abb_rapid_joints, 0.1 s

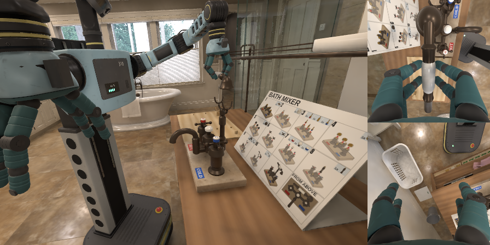R joints -36 85 63 116 -82 116 114, 345 -429 304, 0 0 -100, 0 100 0, 112, tips 19 -66 131, 19 66 131, -19 66 131, -19 -66 131. L joints 113 28 -92 81 105 -101 77, 516 122 346, 5 2 -100, -91 -40 -6, 19, tips 18 17 130, 19 -18 131, -19 -18 130, -19 17 130. Torso joints 650. Base. Camera 586 -578 416, -30 89 -36, 95 29 -7
T_ROB_R: MoveAbsJ [-36.3,84.9,62.8,115.8,-81.9,115.5,113.5], vmax, fine, tool0;
T_ROB_R: g_MoveTo 111.7;
T_ROB_R: Set_thumb [18.6,-65.8,131.2];
T_ROB_R: Set_index [18.6,65.7,131.2];
T_ROB_R: Set_middle [-18.6,65.7,131.2];
T_ROB_R: Set_ring [-18.6,-65.7,131.2];
T_ROB_L: MoveAbsJ [112.8,28.4,-91.9,80.6,105.3,-101.1,76.9], vmax, fine, tool0;
T_ROB_L: g_MoveTo 18.5;
T_ROB_L: Set_thumb [18.1,17.1,129.8];
T_ROB_L: Set_index [18.6,-17.7,130.8];
T_ROB_L: Set_middle [-18.6,-18.0,130.3];
T_ROB_L: Set_ring [-18.6,17.2,130.4];
Set_torso [650.1];
Set_base [0.0,0.0,0.0];

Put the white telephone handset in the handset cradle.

T_ROB_R: MoveAbsJ [-36.3,84.8,62.8,115.8,-81.9,115.5,113.5], vmax, fine, tool0;
T_ROB_L: MoveAbsJ [109.8,17.0,-91.9,71.5,103.2,-97.9,78.9], vmax, fine, tool0;
T_ROB_L: g_MoveTo 3.8;
T_ROB_L: Set_thumb [18.2,-5.7,118.9];
T_ROB_L: Set_index [18.6,18.1,108.5];
T_ROB_L: Set_middle [-18.6,16.6,109.6];
T_ROB_L: Set_ring [-18.6,-17.5,109.6];
Set_base [-0.1,-0.1,0.0];
